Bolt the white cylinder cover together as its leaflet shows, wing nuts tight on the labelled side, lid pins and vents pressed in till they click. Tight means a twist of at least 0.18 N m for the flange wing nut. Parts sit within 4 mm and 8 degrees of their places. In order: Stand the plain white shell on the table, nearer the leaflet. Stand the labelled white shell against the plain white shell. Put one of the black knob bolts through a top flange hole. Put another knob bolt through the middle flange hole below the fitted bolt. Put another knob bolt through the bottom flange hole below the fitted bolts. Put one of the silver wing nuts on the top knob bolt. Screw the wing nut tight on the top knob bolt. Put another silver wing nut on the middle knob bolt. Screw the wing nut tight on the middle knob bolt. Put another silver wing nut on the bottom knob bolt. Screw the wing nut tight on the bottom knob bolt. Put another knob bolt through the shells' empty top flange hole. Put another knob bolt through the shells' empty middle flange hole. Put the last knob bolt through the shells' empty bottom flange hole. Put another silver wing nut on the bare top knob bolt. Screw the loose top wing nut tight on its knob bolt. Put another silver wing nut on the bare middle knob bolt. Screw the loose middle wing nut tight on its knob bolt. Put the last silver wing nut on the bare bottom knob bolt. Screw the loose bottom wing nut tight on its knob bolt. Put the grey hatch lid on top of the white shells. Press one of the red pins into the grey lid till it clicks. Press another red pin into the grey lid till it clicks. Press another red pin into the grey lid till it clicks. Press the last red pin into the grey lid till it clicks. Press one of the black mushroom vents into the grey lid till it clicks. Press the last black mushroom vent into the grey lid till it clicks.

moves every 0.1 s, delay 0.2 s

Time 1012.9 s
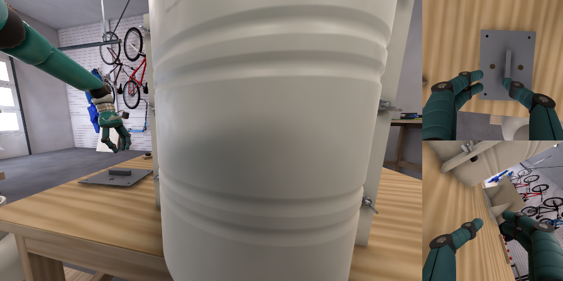C509 R614538305432499574528407525030t500476645i512523646m488523646e628506200 L409532389525597496484500401030t500524645i512477647m488477646e400457319 E533509

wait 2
L500501499
L502505495
L504511489
L507520481500499500500
L508526475
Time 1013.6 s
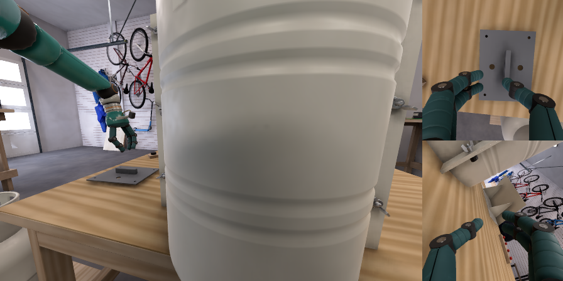C509 R616538303433499575528407524030t500476645i512523646m488523646e627506197 L412533390525597496482500402030t500524645i512477647m488477646e401457320 E534509

L507523478
L505515485
L503507493
hold
L500500500499499500500
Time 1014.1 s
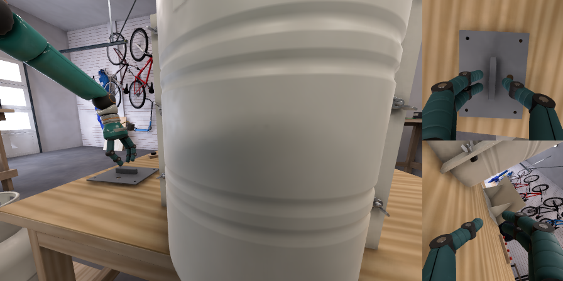C509 R616538303433499575528407524030t500476645i512523646m488523646e627506198 L415543380525597496483500402030t500524645i512477647m488477646e397453315 E534509

hold
hold
L499504501t500498500i500502500m500502500
L498508502t500495499i500504499m500503500
L498513503t500498500i500502500m500502500
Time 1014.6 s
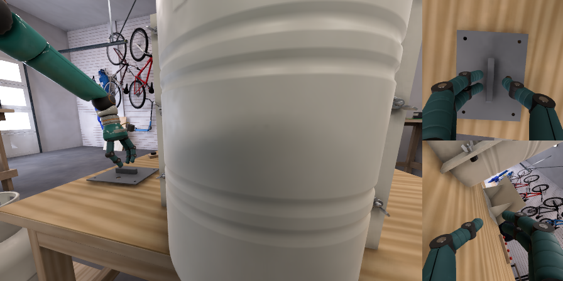C509 R616538303433499575528407524030t500476645i512523646m488523646e627506197 L415544379525597495484499401030t500524645i512477647m488477646e397453315 E534509

L499516502t500494498i500505499m500504499
L499515501t500501500i500499500m500500501
L499510500t500502501m500499501
L500505500
hold
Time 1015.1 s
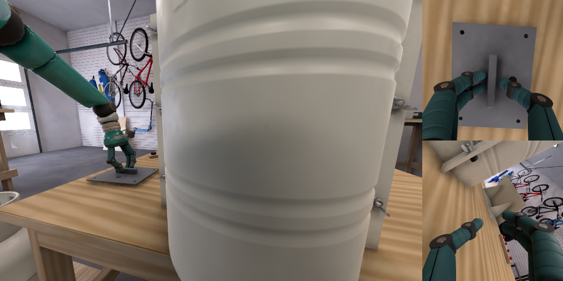C509 R616538303433499575528407524030t500476645i512523646m488523646e627506197 L415551380525597495484499401021t500519644i512481646m488481646e398456318 E534509

hold
Lt500496500i500503500m500504500
Lt500495500i500504500m500505500
Lt500495500m500505500
Lt500495500i500504500m500505500
Lt500495500i500504500m500505500
